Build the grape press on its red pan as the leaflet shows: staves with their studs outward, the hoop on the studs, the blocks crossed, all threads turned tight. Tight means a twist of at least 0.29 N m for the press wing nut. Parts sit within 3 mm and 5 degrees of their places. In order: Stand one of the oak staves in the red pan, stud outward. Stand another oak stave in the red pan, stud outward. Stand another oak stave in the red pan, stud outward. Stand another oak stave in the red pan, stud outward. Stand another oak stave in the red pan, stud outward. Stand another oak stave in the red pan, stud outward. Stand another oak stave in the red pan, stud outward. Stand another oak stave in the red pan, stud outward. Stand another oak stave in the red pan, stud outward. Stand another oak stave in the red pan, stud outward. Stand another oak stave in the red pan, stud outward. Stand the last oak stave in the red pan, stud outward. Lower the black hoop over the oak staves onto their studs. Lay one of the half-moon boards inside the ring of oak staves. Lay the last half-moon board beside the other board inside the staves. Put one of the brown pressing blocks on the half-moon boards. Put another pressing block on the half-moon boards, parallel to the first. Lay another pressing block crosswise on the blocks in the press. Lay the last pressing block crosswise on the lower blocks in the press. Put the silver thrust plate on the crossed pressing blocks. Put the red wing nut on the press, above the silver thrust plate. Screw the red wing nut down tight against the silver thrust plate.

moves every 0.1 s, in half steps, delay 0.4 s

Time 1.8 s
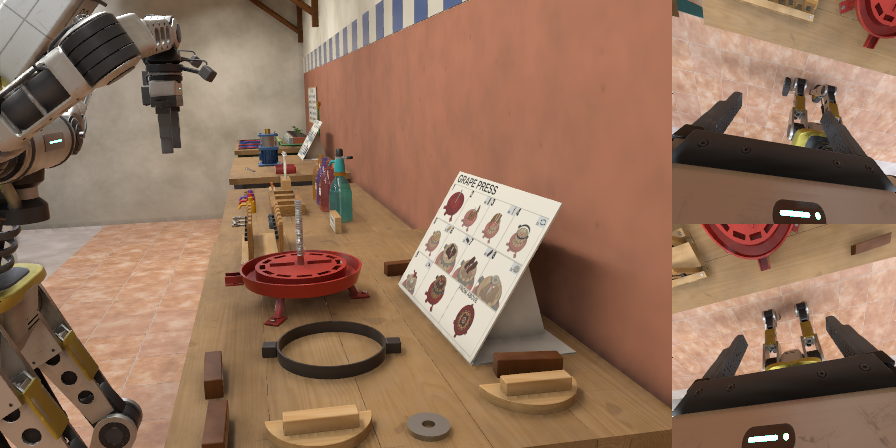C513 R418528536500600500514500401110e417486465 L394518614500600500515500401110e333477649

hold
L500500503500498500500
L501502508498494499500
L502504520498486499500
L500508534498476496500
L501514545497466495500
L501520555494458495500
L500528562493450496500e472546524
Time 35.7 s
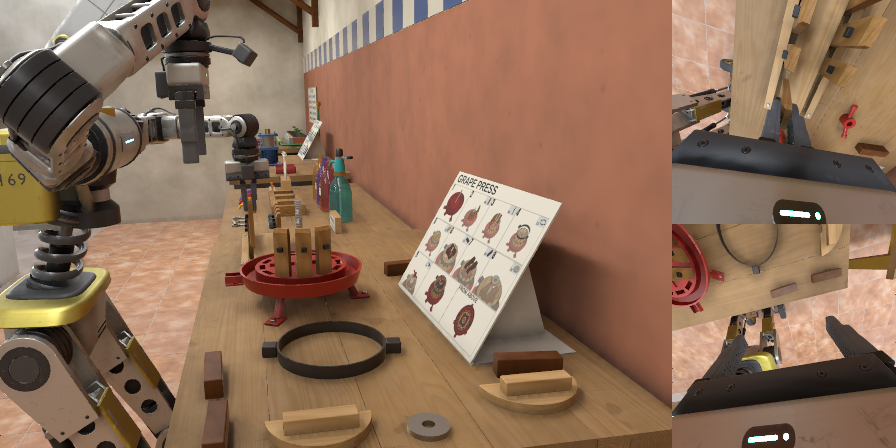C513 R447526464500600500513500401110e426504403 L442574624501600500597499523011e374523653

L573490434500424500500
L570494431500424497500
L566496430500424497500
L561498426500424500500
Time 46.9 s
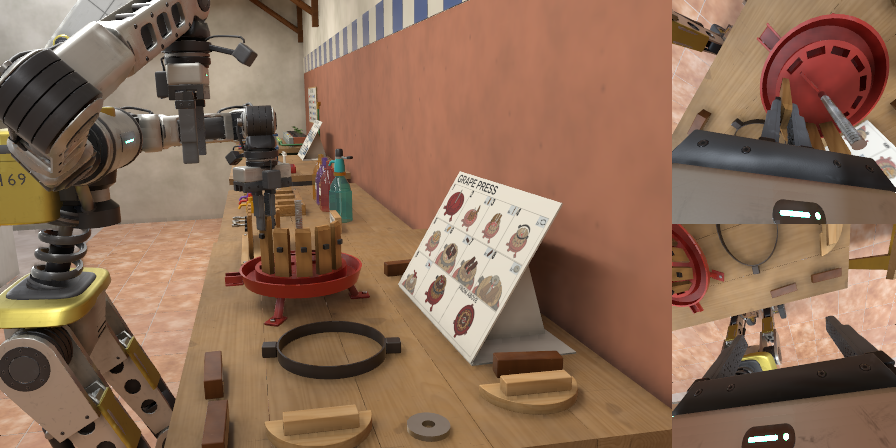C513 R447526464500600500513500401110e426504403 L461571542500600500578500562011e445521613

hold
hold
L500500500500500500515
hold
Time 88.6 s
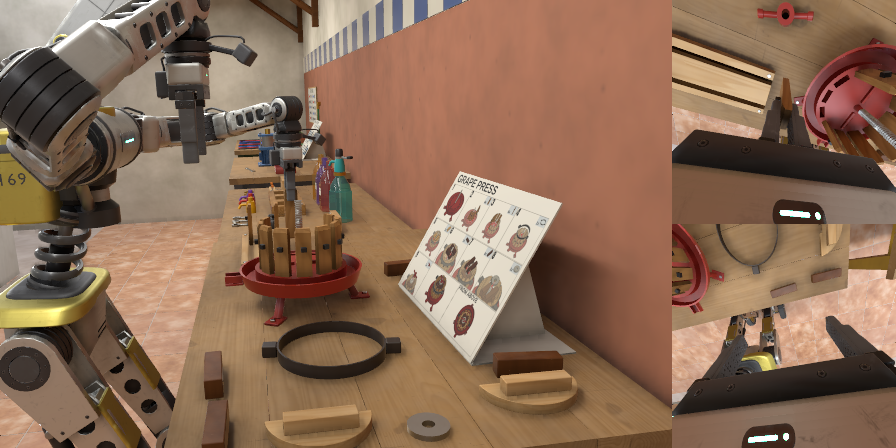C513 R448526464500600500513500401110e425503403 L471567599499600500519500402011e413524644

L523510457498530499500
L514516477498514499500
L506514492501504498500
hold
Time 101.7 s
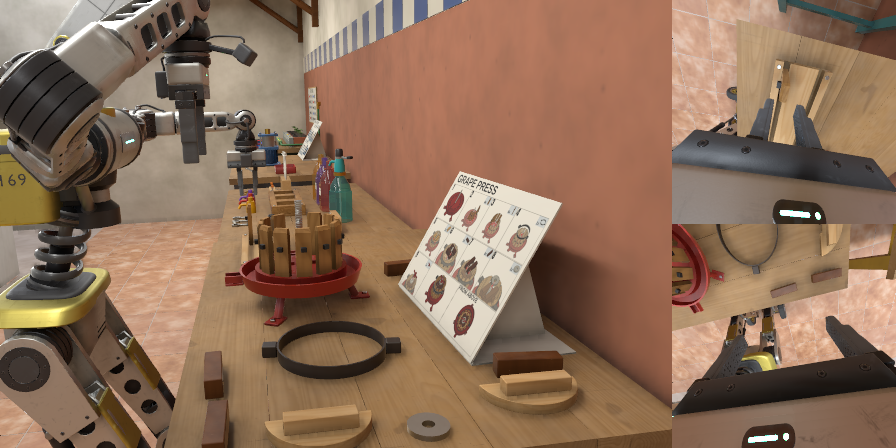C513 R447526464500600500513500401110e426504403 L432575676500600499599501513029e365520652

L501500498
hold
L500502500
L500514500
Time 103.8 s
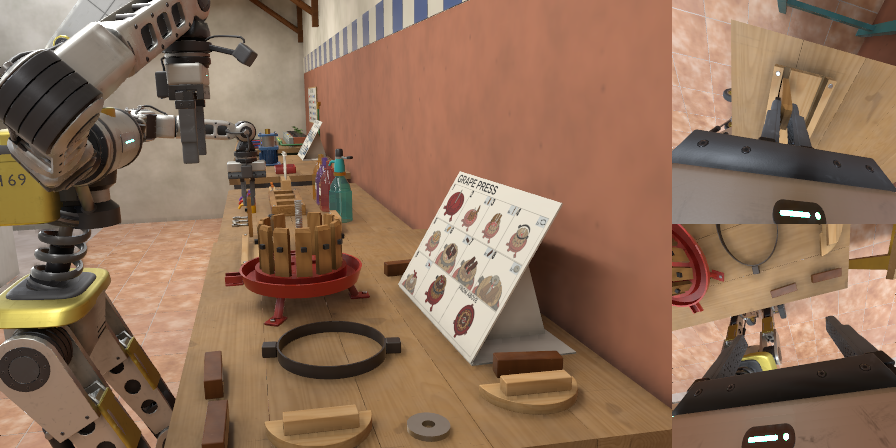C513 R448526464500600500513500401110e426504403 L432581678500600500599500514011e365520652

L549488382499552502500
L550492380499554502500
L550492380498554499500
L550492380498554499500
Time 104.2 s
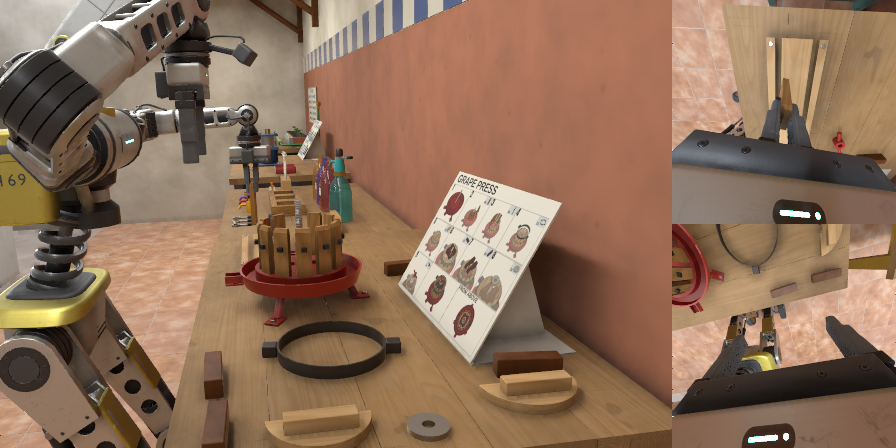C513 R447526464500600500513500401110e426504403 L437571665500600501600500495011e366520652

L550492380499552502500e588514495
L550494380499552502500e597512487
L550494380498552499500e603512476
L550494380498552499500e604508469
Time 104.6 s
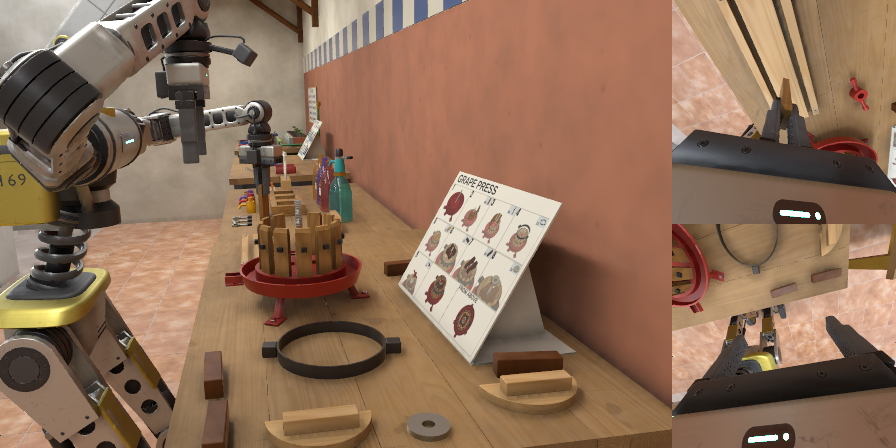C513 R448526464500600500513500401110e426504403 L449569636500600500588500452011e378523653

L550492380500554500500e607504459
L549492382500552500500e605506449
L545494389500548500500
L541498401498544499500e583494441
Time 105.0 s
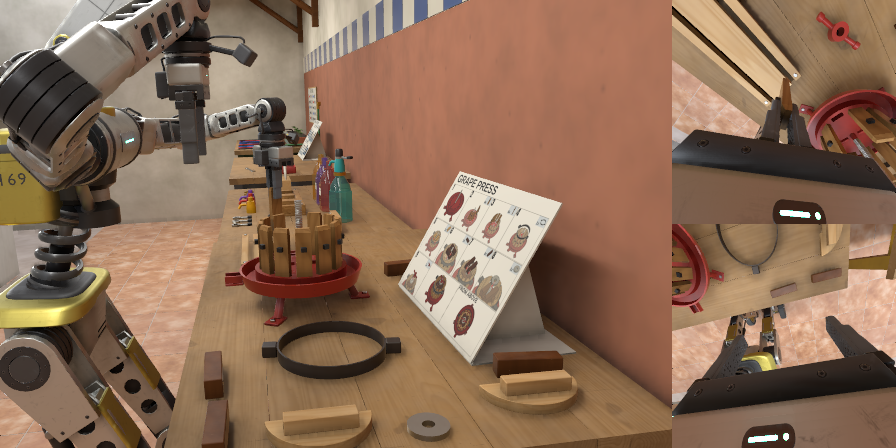C513 R448526464500600500513500401110e426504403 L459567614500600500567500425011e398527650

L530506423498534499500e554488457
L521512447498524499500e536492470
L512516473
L505514491500504500500
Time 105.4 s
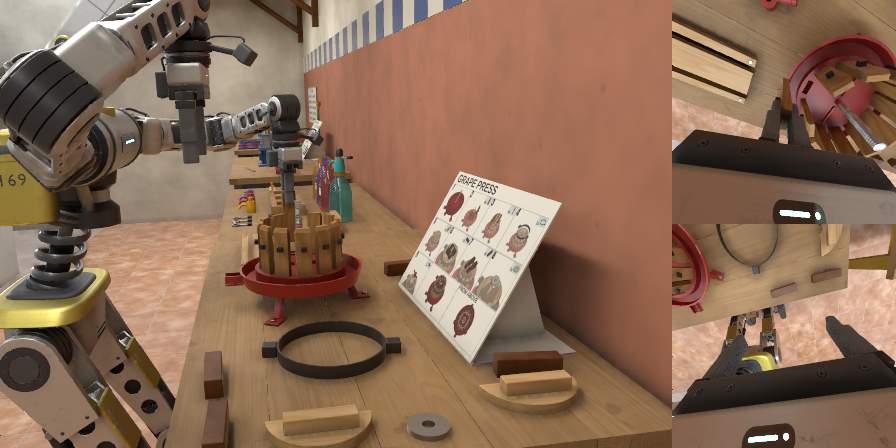C513 R448526464500600500513500401110e426504403 L471566586499600501529501404011e421528639

L501504498
hold
hold
hold
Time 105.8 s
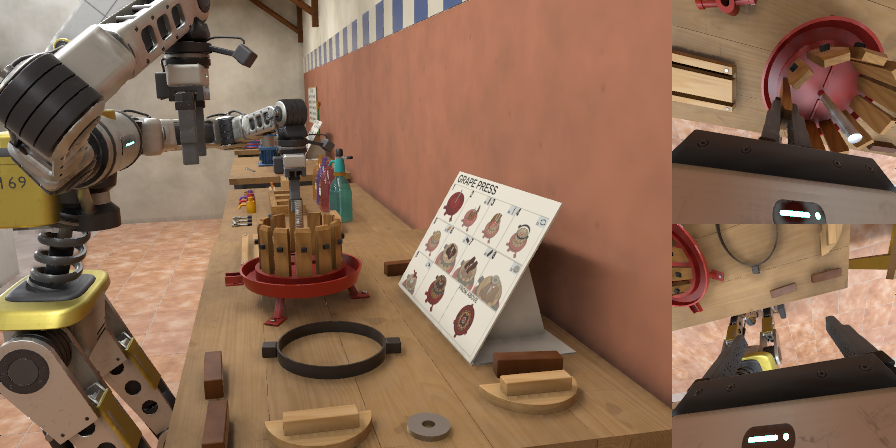C513 R448526463500600500513500401110e426505404 L475569576500600500515500401011e430526632

L499510502
L497522500
L497530500
L499532502
L500526500
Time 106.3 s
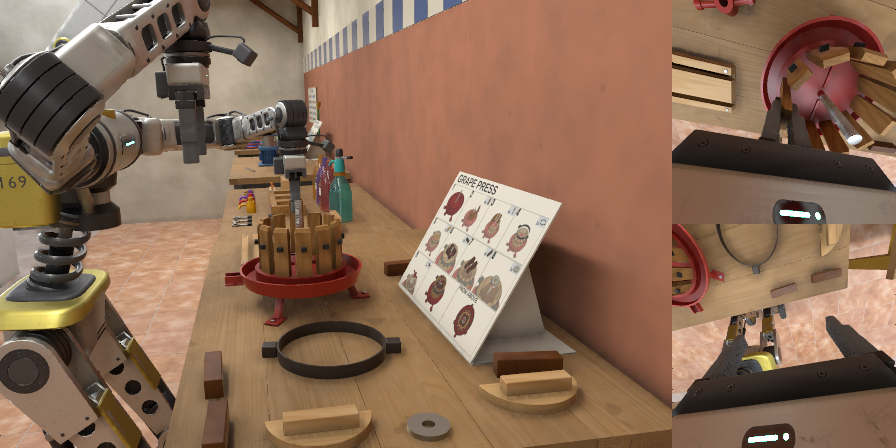C513 R448526464500600500513500401110e426505404 L475569576500600500514500401011e430527632

L500516500
L500508500
hold
hold
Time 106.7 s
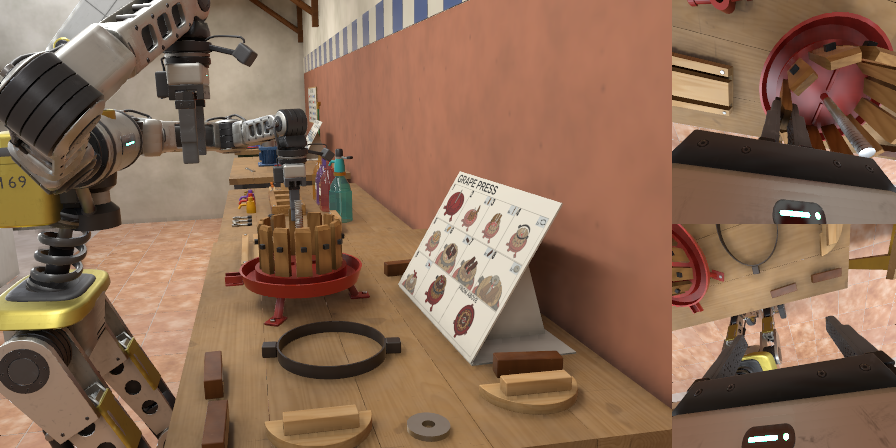C513 R448526463500600500513500401110e426505404 L474575576500600500514500401011e430529632

L500502500500500500515
hold
hold
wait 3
R504502501500506500500 L500492500
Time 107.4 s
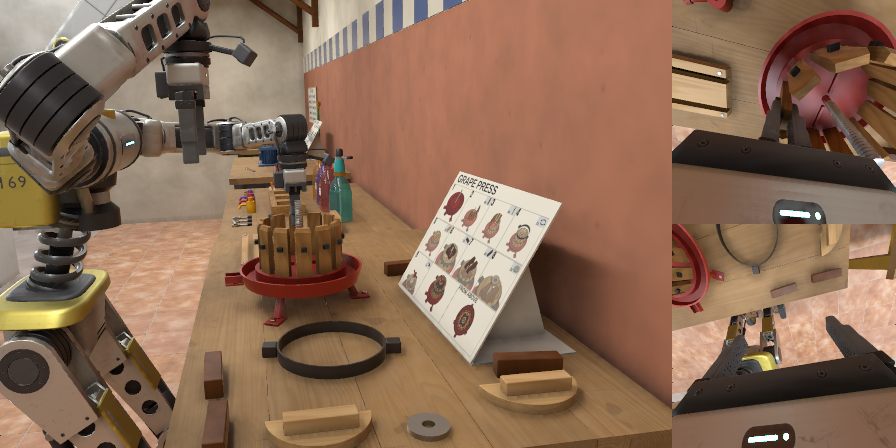C513 R447526463500600500513500401110e426505404 L474577576500600500515500401011e430530632

R513506506500516500500 L500478500
R525514508500530500494 L497454503
R535520511500544500500 L496428507
R544524513500556500494e518490513 L486416530e483456517
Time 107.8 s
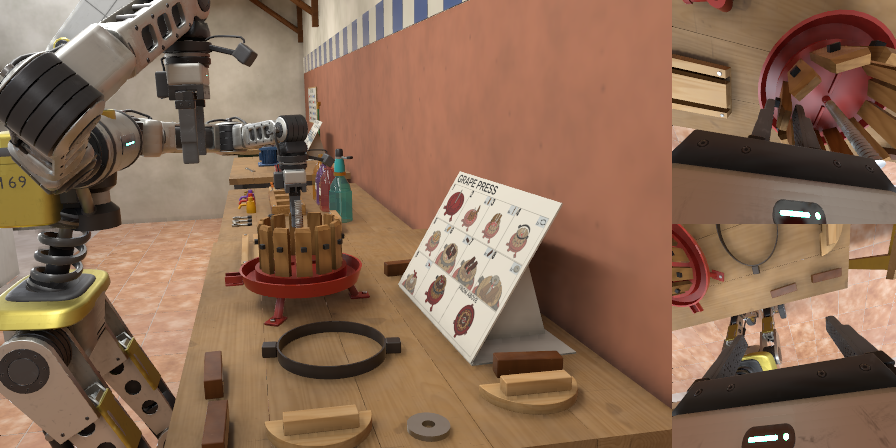C513 R448526463500600500513500401110e426505404 L474577576500600500514500401026e430530632

R553530518498566499500e521488512 L467422561e454448540
R557534522498572499494e526492516 L451438587e427460556
R559534520500574500500e527498517 L442456600
R560536519501574498494e526496519 L439472608
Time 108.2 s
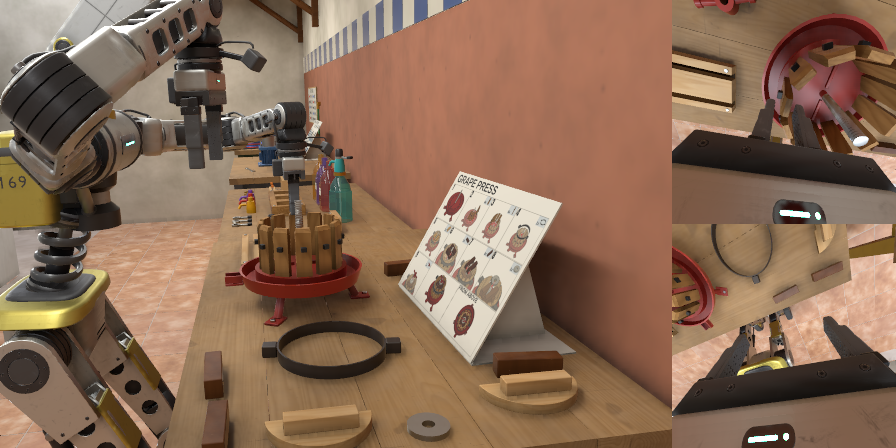C513 R452528465500600500492500400104e428505405 L474568577500600500514500401026e430526632

R560536519500574497500 L438484612500500503500
R559538520500574497494 L442498608
R559540520501576498500 L448516597
R560542519500576500495 L459530575
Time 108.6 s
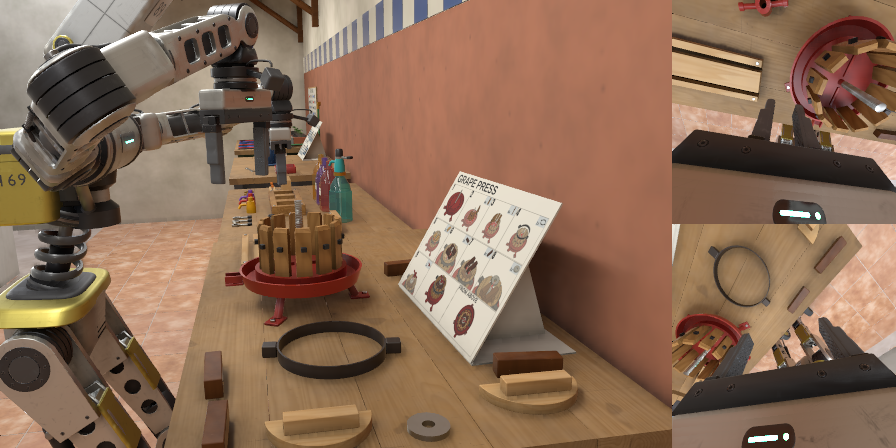C513 R463534469499600500449499414092e434503408 L466555591501600500515500401026e415518643

R560542519500574500500 L473538545
R559544520500574497494e530498530 L488536521
R557546519500574497500e528496531 L496526507
R558548517501574498494 L500514503
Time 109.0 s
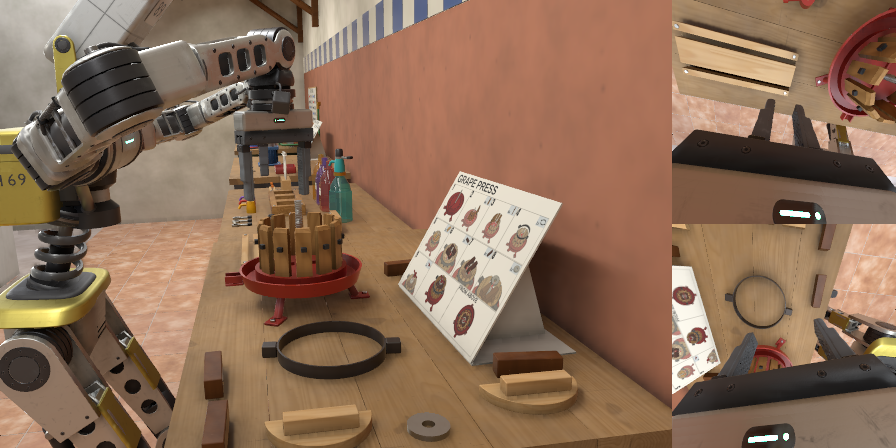C513 R477544473500600500408500460080e440502413 L452553616500600500515500401026e393520651

R560552519501574498500
R560556519500574500494
R559558520500574500500
R559564520500576497494
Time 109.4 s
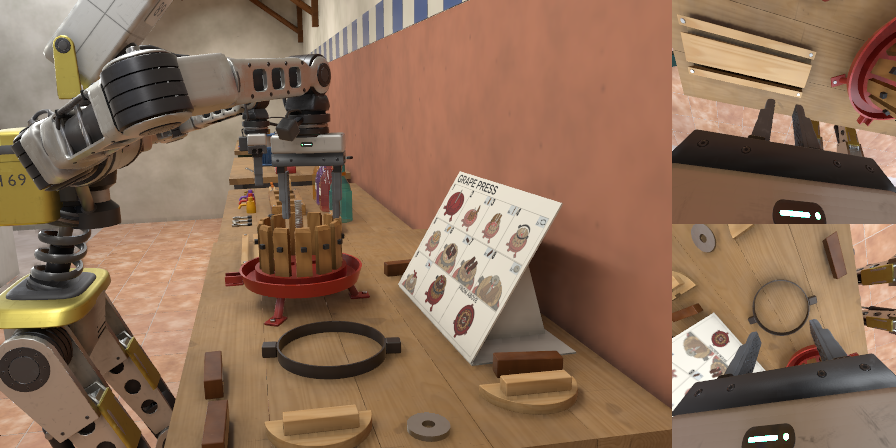C513 R488552477500600500400500508069e447502420 L448560623499600500514500401026e385522653

R559572520500576497500
R559582520501574498495
R559594520500572500500
R551602517500564500496
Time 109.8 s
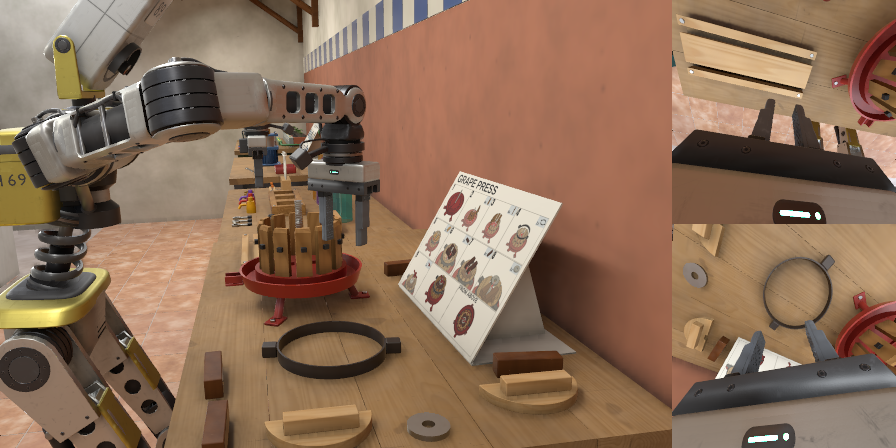C513 R503565482499600500424499565057e455506429 L448561623499600500515500401026e385522653

R540606515500550497500e522552549
R526594509500534497500e515544538
R515574504501518498500
R506550502501508498500
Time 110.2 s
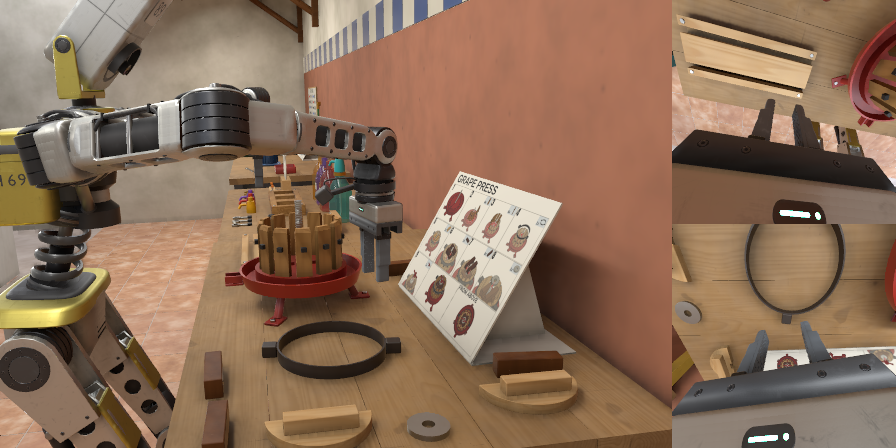C513 R516583486499600500471500596046e462514440 L448561623499600500515500401026e385522653

R502528501
R500516500
hold
hold
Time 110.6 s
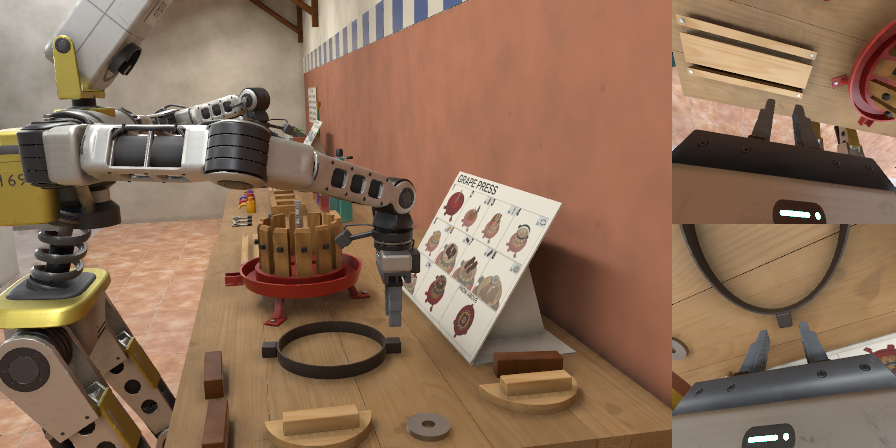C513 R522601488500600500497500600042e466525449 L448561623499600500515500401026e385522653

hold
R500510500
R500522500
R500532500499500502500
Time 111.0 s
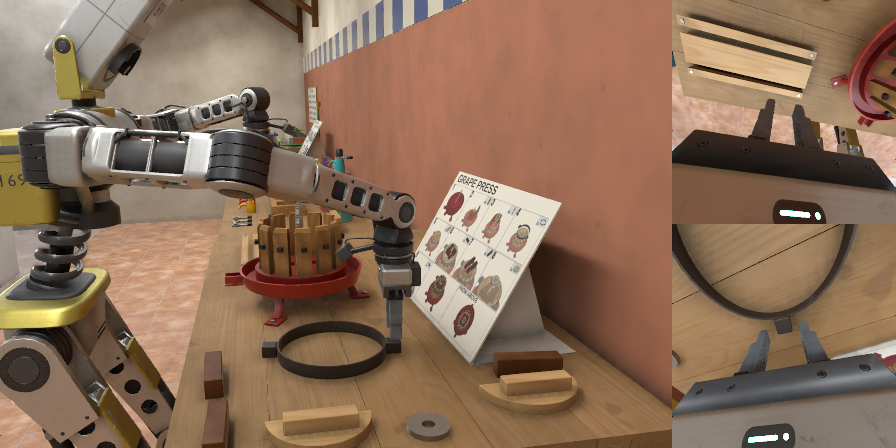C513 R522607488500600501499500600042e466527450 L448561623499600500515500401026e385522653

R500532500
R498526499
R501514498500500500460
R500506500500500500460
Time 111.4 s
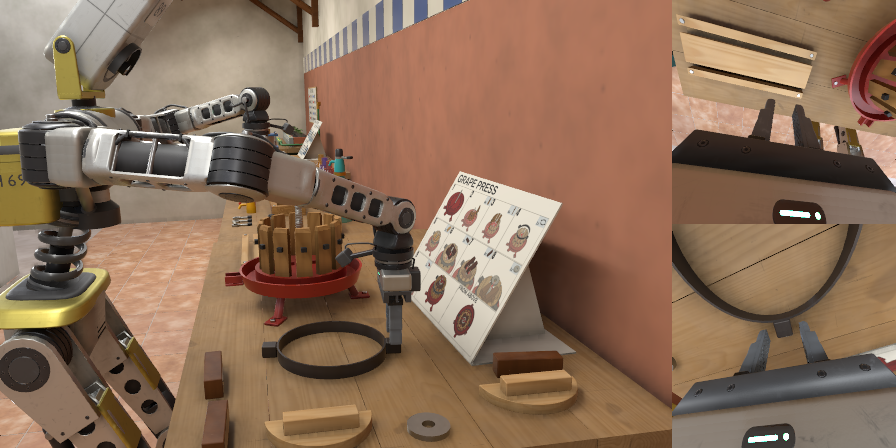C513 R522610488500600500499500600042e466528451 L448561623499600500515500401026e385522653

R499502502500500500460
R500500500498500499490
R498500499500500500490 L500500497500498500500
R498500493500504500490 L499500486500492500500
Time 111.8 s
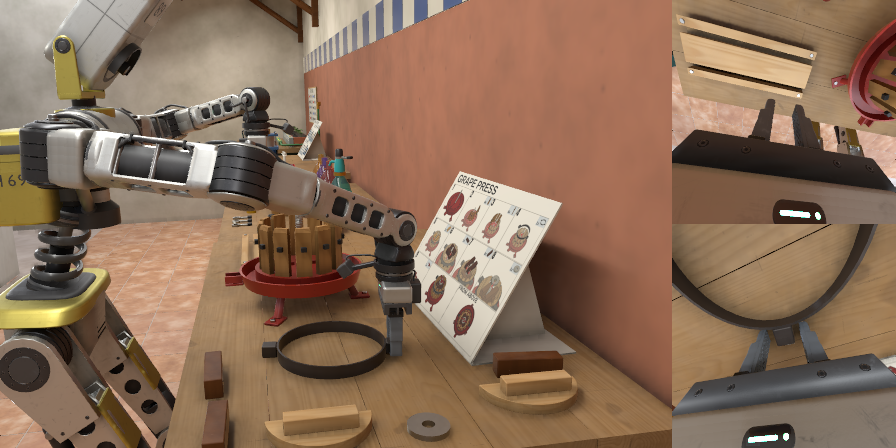C513 R522615488499600500499500600028e466532453 L448561623499600500515500401026e385522653

R494500485498510499500 L497502466500484500503
R490500471500516500500 L496502436500468500500
R486500457500524500500 L495502410500452500500
R479500444500534500500 L493504387500442500500e564494486
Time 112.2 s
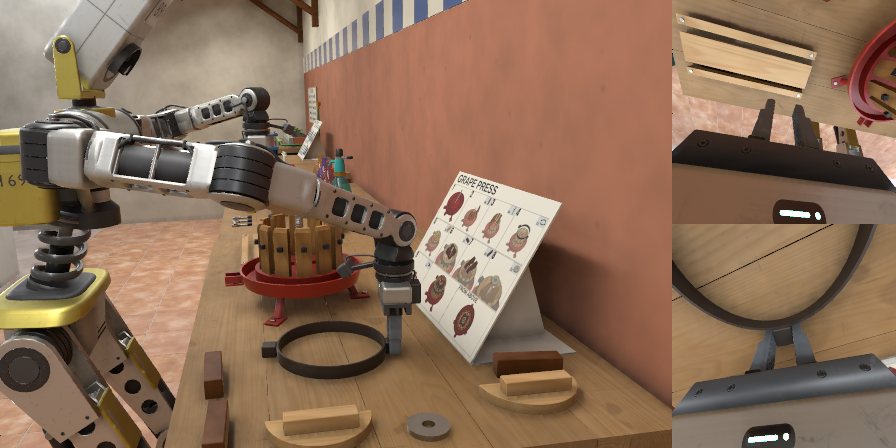C513 R522615488499600500499500600024e466532453 L448561622499600500516500401026e385522653

R471500434500540500500 L491504376498436499500e582490477
R465500429499540502500 L493504371498432499500e597492468
R463500435500538503500 L494504370500430500504e611494454
R468500448500532503500 L497504370500430500500e618488437
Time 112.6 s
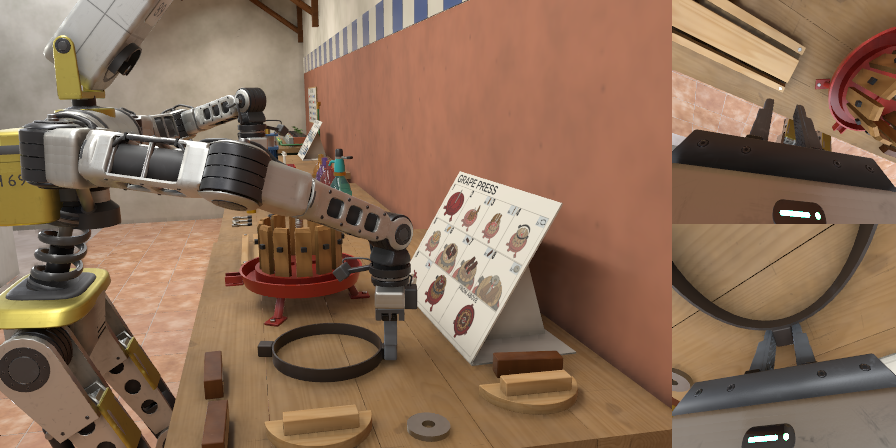C513 R520615481500600500514500599024e465530447 L447561607499600500542501409029e391522652

R475500461500524503500 L498504371498430499500e614486423
R484500476500514503500 L503504372497430500500e607486409
R489500485500508503500 L508504371497430500503e599484397
R495500493 L514504371498430499500e588484388
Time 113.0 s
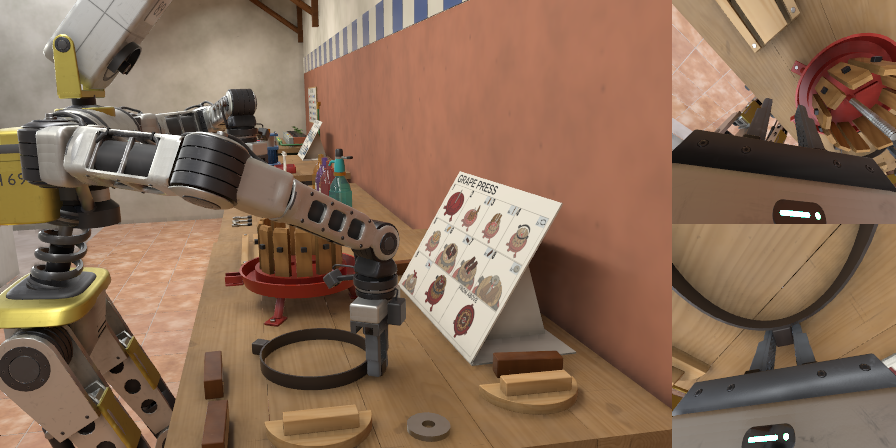C513 R513615468501600500540500592024e460527433 L446562583500600500576500435033e412520645

L519504370498430499500e574482380
L525506373498430499500
L531510375500430500503
L536520376498432499500
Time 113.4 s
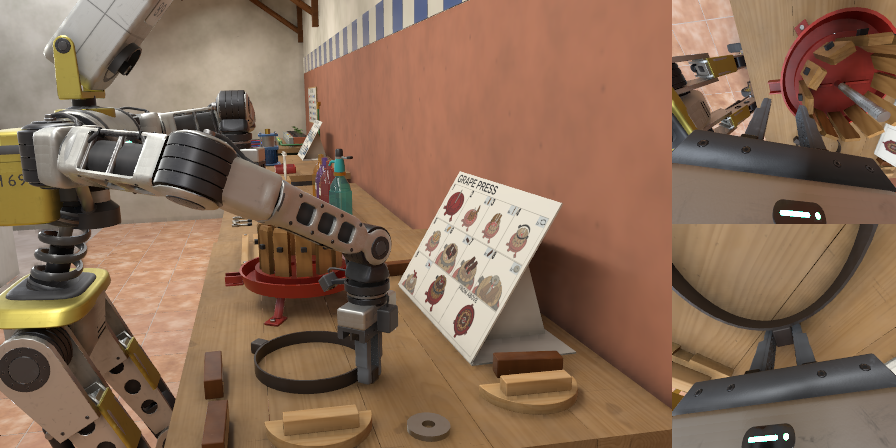C513 R510615462501600500552500585024e456526427 L447563552500600500599500488036e436517626

L537532380498434499500
L534550388498438499500
L532566396498442499503
L527586411498452499500
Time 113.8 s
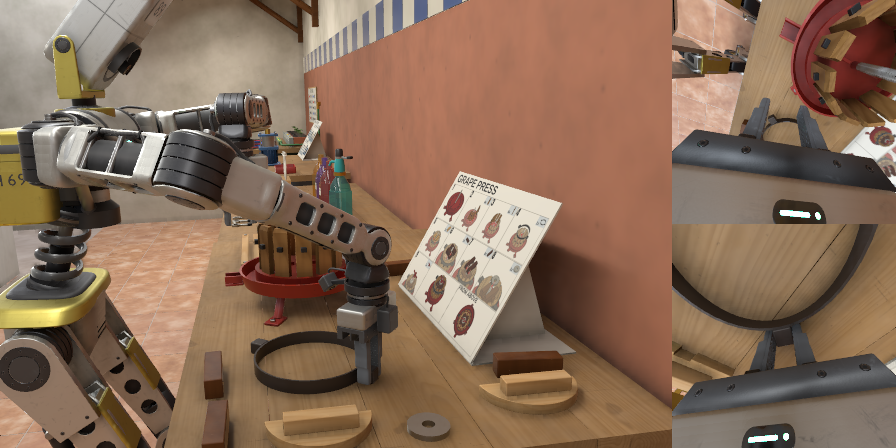C513 R510615462501600500552500585024e456526427 L452565524499600501593500538039e450514599

L525602430498460499500
L518608453498472499500
L512604471498482499500
L509586486
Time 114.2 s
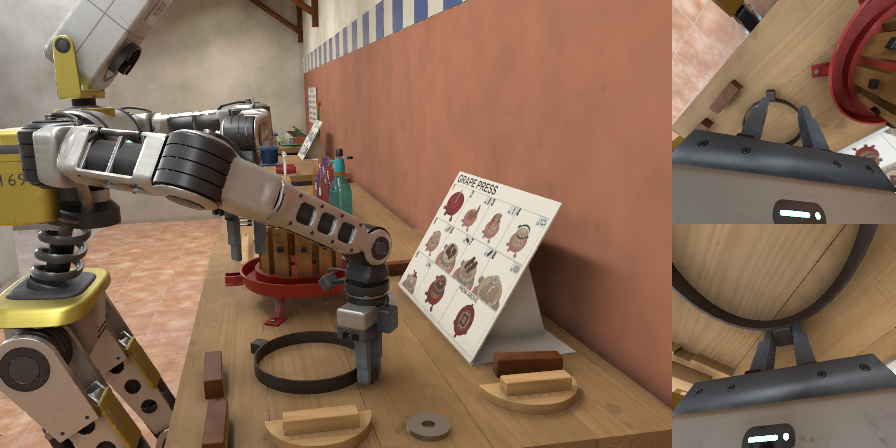C513 R510615462501600500552500586024e456526427 L458575503499600501571500571042e453518575

L507564495498496499500
L503540500
L502522501
L502510501
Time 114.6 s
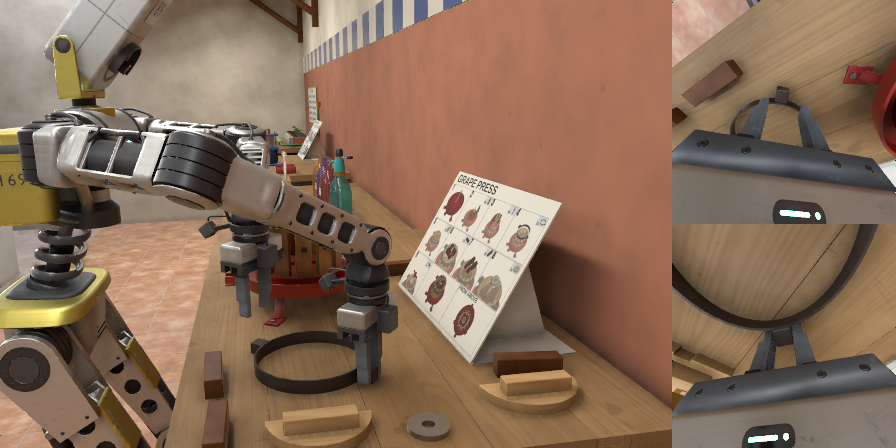C513 R510615462501600500552500586024e456526427 L461599491499600501553500585042e451530562

hold
hold
L500500500
L500502500
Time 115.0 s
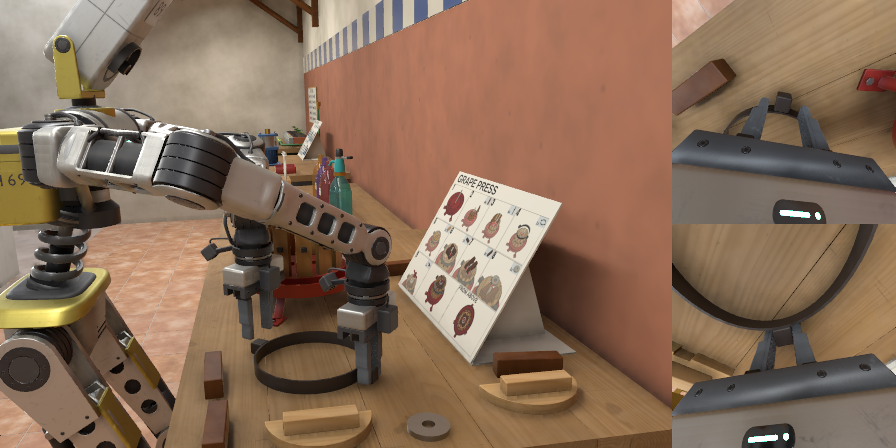C513 R510615462501600500552500586024e456526427 L462607491499600500552500585042e450535560

L500512500
L501522498
L500530497500500497500
L498532499
L500526500498498499500
L502516501
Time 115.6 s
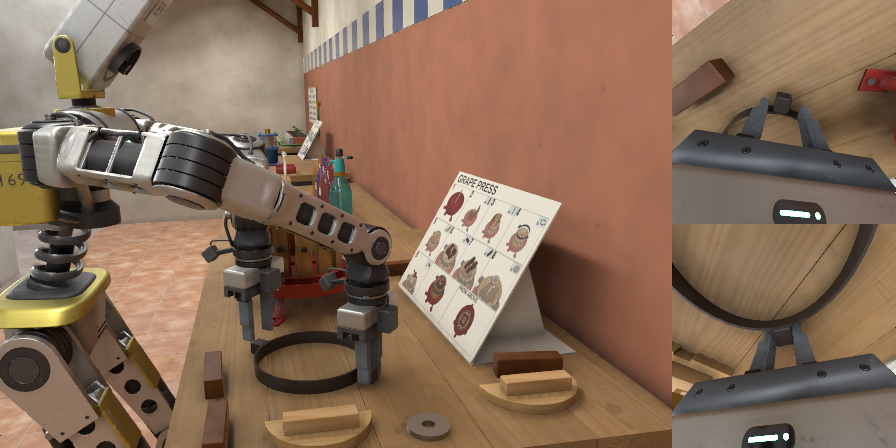C513 R510615462501600500552500586024e456526427 L462608491499600500552500585042e450536560

hold
L500502500
L500500500500500500460
L500500500500500500460
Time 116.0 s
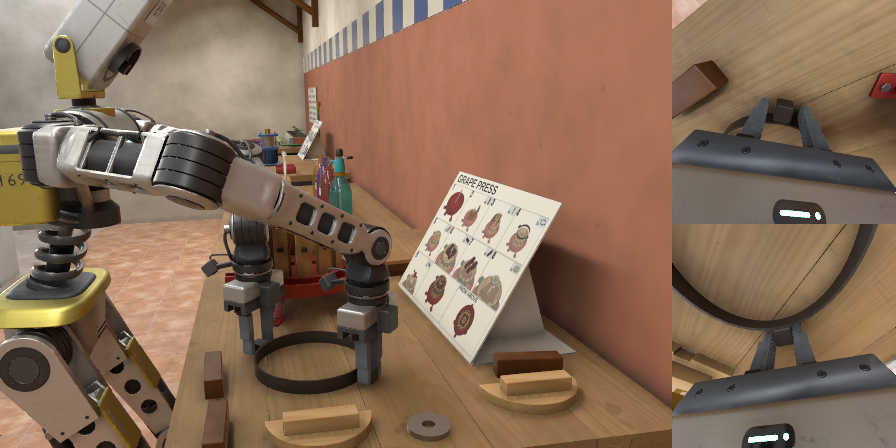C513 R510615462501600500552500586024e456526427 L462614491501600500552500586042e449539559

L501500498500500500470
hold
R499498502 L500498500
R499486502 L500486500
